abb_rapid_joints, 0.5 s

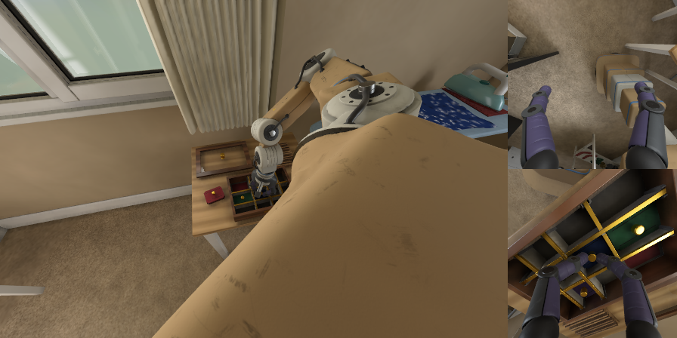R joints 67 68 -113 128 -54 -35 129, 204 -359 43, 6 1 -100, 98 18 6, 10, tips 0 -14 145, 0 13 146. L joints 125 44 -107 122 -84 24 -105, 330 290 320, 0 0 -100, 0 -100 0, 126, tips 0 75 146, 0 -74 147. Torso joints 554. Base. Head -58 54. Camera 56 -63 655, 31 -50 -81, -85 -53 0
T_ROB_R: MoveAbsJ [67.1,67.7,-112.8,127.6,-53.7,-35.2,129.3], vmax, fine, tool0;
T_ROB_R: g_MoveTo 10.3;
T_ROB_R: Set_thumb [0.0,-14.0,145.1];
T_ROB_R: Set_index [0.0,12.8,146.3];
T_ROB_L: MoveAbsJ [124.8,44.5,-106.9,122.0,-83.9,24.3,-104.8], vmax, fine, tool0;
T_ROB_L: g_MoveTo 126.1;
T_ROB_L: Set_thumb [0.0,74.6,146.0];
T_ROB_L: Set_index [0.0,-74.0,146.6];
Set_torso [554.3];
Set_base [0.0,0.0,0.0];
Set_head [-58.0,53.7];

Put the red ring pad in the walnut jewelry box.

T_ROB_R: MoveAbsJ [75.6,66.2,-108.9,133.6,-66.6,-29.2,140.6], vmax, fine, tool0;
T_ROB_R: g_MoveTo 28.2;
T_ROB_R: Set_thumb [0.0,-22.0,146.1];
T_ROB_R: Set_index [0.0,22.4,146.3];
T_ROB_L: MoveAbsJ [124.8,44.5,-107.0,121.8,-83.8,24.3,-104.9], vmax, fine, tool0;
Set_head [-57.9,53.7];
